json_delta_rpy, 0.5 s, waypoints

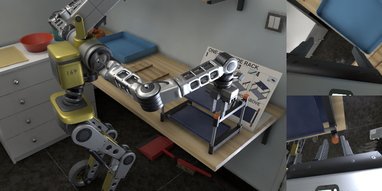R 340 -588 224, 0 0 -100, 17 -99 0, 34. L 344 592 263, 18 23 -96, 55 -83 -10, 110. Base. Camera -345 -1169 859, 43 72 -55, 85 -52 -1

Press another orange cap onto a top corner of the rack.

{"right": {"position": {"x": 58.4, "y": 132.3, "z": 51.8}, "rotation": {"roll": 0.5, "pitch": -6.3, "yaw": 3.1}}, "left": {"position": {"x": 0.1, "y": 0.1, "z": -0.6}}}
